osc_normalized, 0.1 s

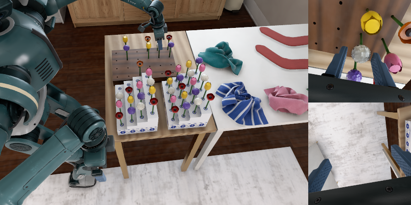R 315 -363 318, 0 0 -100, 0 100 0, 110. L 579 300 144, 14 -1 -99, -2 100 -1, 44. Base. Camera 418 -599 945, 9 55 -83, 99 -11 3

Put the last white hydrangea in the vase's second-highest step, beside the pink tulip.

[0.000, 0.000, 0.000, 0.000, 0.000, 0.000, -1.00, -0.001, 0.000, -0.006, 0.000, 0.000, 0.000, 0.19, 0.000, 0.000, 0.000]
